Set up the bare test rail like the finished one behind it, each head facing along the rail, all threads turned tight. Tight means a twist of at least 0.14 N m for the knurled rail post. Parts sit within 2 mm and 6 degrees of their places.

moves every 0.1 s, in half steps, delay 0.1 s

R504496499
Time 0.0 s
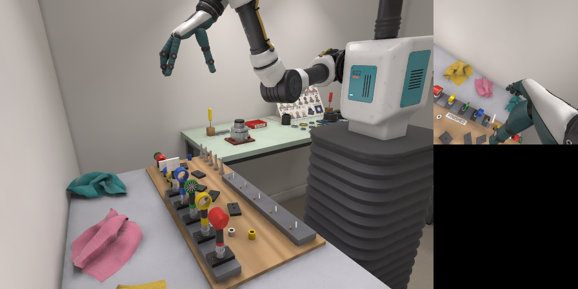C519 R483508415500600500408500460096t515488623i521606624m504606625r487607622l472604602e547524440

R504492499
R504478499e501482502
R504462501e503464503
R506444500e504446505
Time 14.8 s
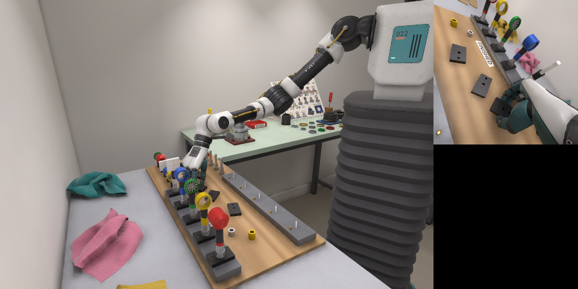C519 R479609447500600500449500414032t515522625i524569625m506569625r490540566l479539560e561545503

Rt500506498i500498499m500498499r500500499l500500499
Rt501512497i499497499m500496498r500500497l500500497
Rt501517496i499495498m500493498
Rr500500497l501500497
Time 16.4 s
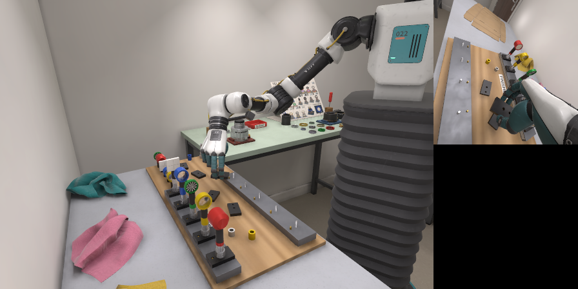C519 R502589430499600500485500401029t515524624i524568625m506568625r490542557l478542551e562546508

R612490414499448498500
R611494416500448500500
R602496424500450500500
R591496432500456500500
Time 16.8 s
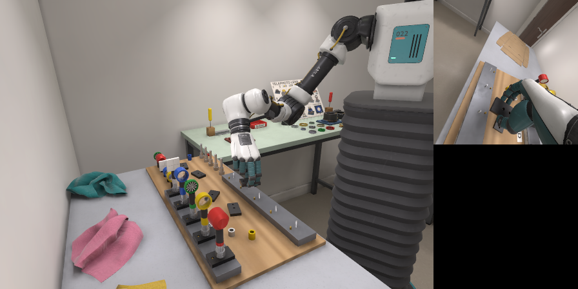C519 R524587413499600500520500402029t515524624i524568625m506568625r490542556l478542551e570553494

R574496446501466497500
R552496462501476497500
R534496475500484500500
R519496487
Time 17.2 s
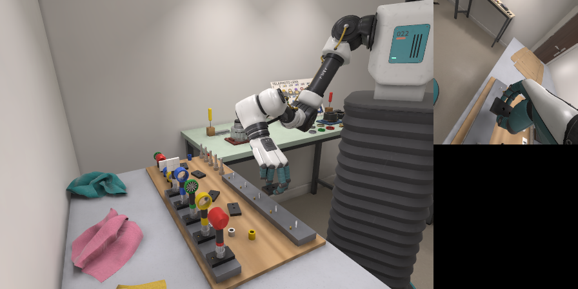C519 R537587403500600500542500409029t515524624i524568625m506568625r490542556l478542551e577557480

R511496496500496500500
hold
R504496499
hold
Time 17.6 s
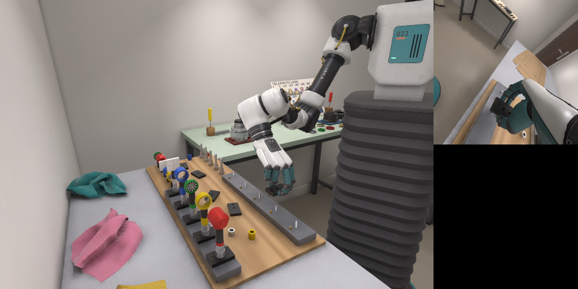C519 R539587402500600500544500410029t515524624i524568625m506568625r490542556l478542551e578557478

hold
hold
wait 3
R503506501
R503518501
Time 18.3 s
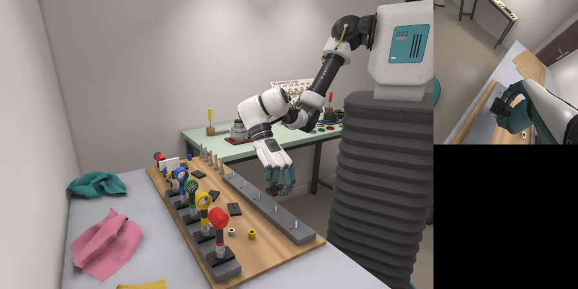C519 R539587402500600500544500410029t515524624i524568625m506568625r490542556l478542551e578557477

R503534501500498500500
R503544501
R504542501
R504528501
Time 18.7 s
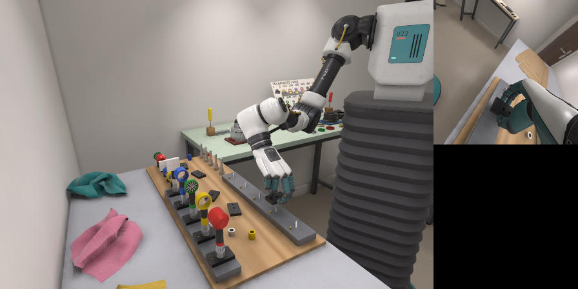C519 R539595402500600500545500411029t515524624i524568625m506568625r490542556l478542551e580557478

R502510499
hold
hold
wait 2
R503498501
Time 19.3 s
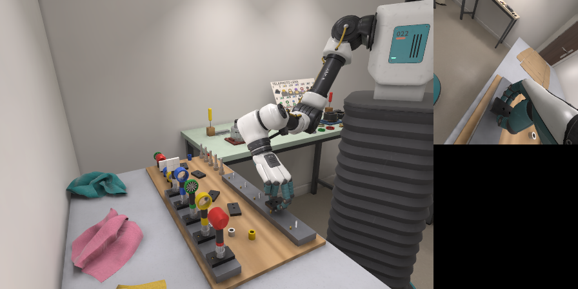C519 R539598402500600500545500411029t515524624i524568625m506568625r490542556l478542551e581558477

hold
R503500501
R503502501
R504506501
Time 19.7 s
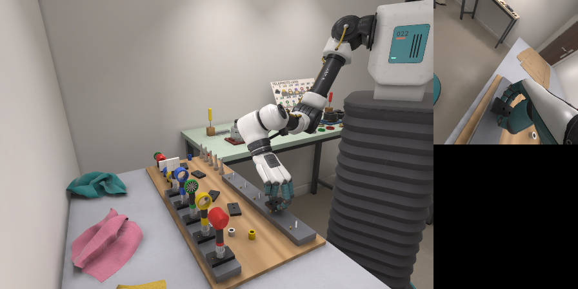C519 R539598402500600500545500411029t515524624i524568625m506568625r490542556l478542551e581558477

R504510499
R502510499
R502508499
R503508501
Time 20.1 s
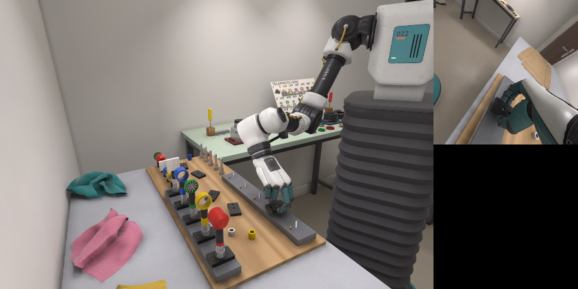C519 R539601402500600500545500411029t515524624i524568625m506568625r490542556l478542551e581558477

R504508501
R503508501
R502504499
R502502499
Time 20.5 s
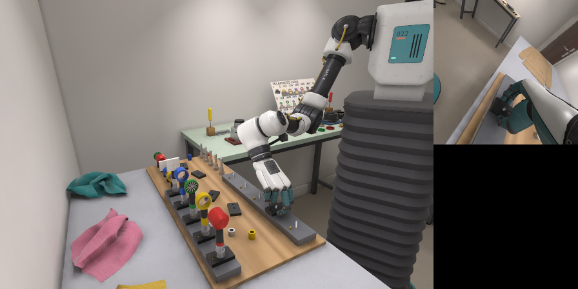C519 R539603402500600500545500411029t515524624i524568625m506568625r490542556l478542551e581558477

hold
hold
R502496499t502514497i498493498m500494498r500501500
hold
hold
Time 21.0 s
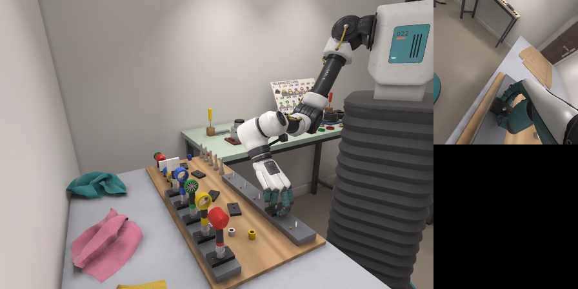C519 R539603402500600500545500411029t515524624i524568625m506568625r490542556l478542551e581558477

hold
R503498501t501510498i500495499m500496499
Rt500503500i500499500m500499500
Rt500499500i500501500m500501500
R504500501t500496500i500503500m500503500
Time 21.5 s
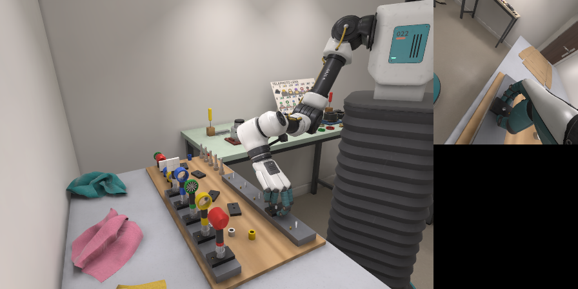C519 R539603402500600500545500411029t516523624i523568625m506568625r490543556l478542551e581558477

Rt500495500i500505500m500506500
Rt500488500i500513500m500513500r500500503l500499501
R503500501t500487500i500514500m500511500r500498506l501498505
Rt499488500i500513500m500510500r500499504l500498504
